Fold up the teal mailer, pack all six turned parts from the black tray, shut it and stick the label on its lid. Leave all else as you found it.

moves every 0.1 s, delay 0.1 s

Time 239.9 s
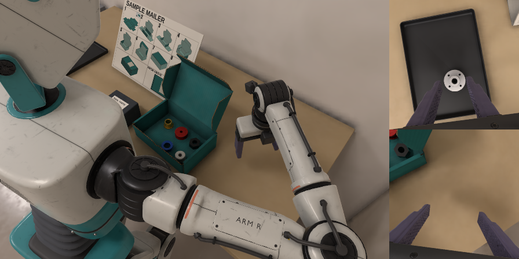C551 R549667360508598516598489518100e555612276 L354683506514598516574500432052e329607423

L500528500
L501521500
L501512500
L500506500500500500460
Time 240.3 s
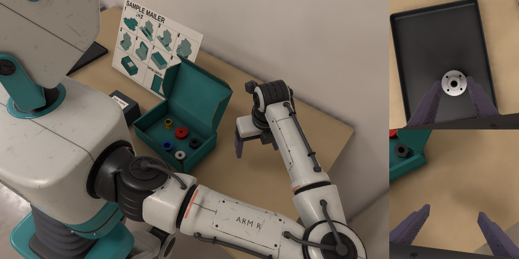C551 R549667360508598516598489518100e555612276 L354694505514598515574500432052e330610424

L499502500500500500460
L499500500500500500460
L500500500500500500460
L500500500500500500473
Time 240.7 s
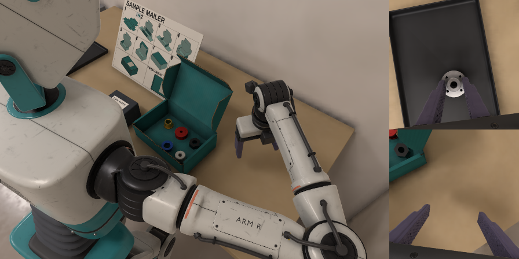C551 R549667360508598516598489518100e555612276 L354695506514598515574500432027e330610424

hold
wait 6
L499488500
L500474499
L506459494e492484493
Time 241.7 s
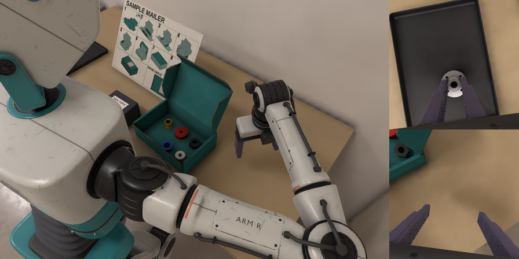C551 R549667360508598515598489518100e555612276 L354692506514598515574500432027e330610424

L514453487
L527466474
L539484462
L545493457
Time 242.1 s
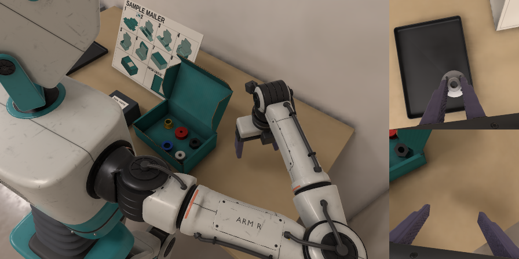C551 R549667360508598515598489518100e555612276 L363676497514598516574501432027e324605419

L547495456
L546497455
L546497455
L547497455e505493504
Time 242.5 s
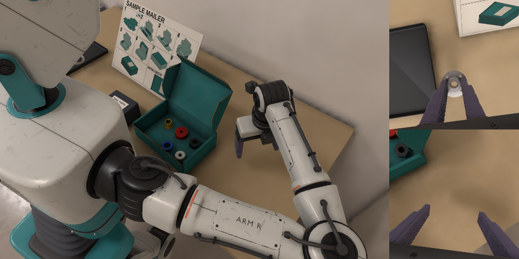C551 R549667360508598515598489518100e555612276 L385673476513598516574501432027e320605415

L547497455
L546496455
L546497455
L547497455
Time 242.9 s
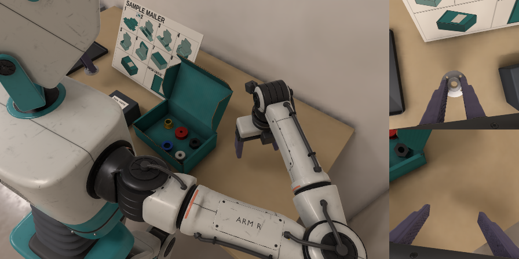C551 R549667360508598515598489518100e555612276 L403672459513598516574501432027e324603418

L547497454e531485521
L546496455e535482521
L546496456e542482521
L546496456
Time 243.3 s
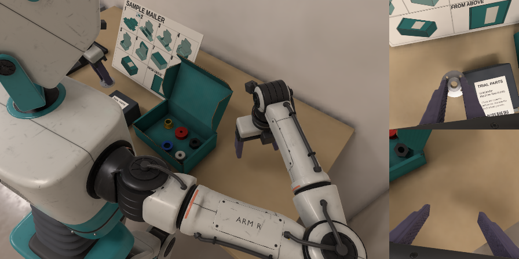C551 R549667360508598515598489518100e555612276 L426670437513598516574501432027e342594429

L546496456
L546496455
L546496455e563485508
L546497456e565486502
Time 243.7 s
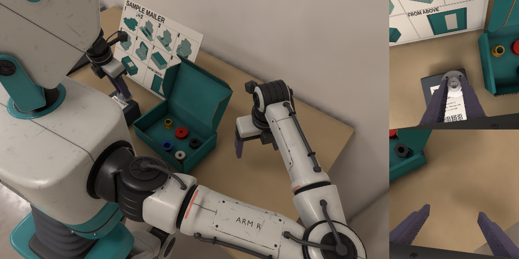C551 R549667360508598515598489518100e555612276 L446668417513598516574501432027e369588435

L546499457e566491496
L544509458e565499492
L540520463e559507490
L525533478e539516494
